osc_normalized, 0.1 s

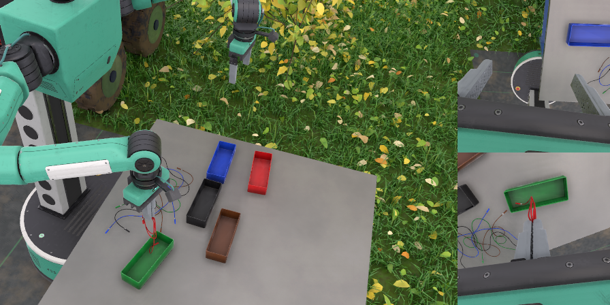R 589 -442 213, 1 0 -100, -17 -99 0, 1. L 578 166 261, 0 0 -100, 0 -100 0, 110. Camera 979 -1070 1137, -22 69 -69, 92 39 8

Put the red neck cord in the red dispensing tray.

[0.005, 0.014, 0.122, 0.000, 0.000, 0.000, 0.99, 0.000, 0.000, 0.000, 0.000, 0.000, 0.000, -1.00]
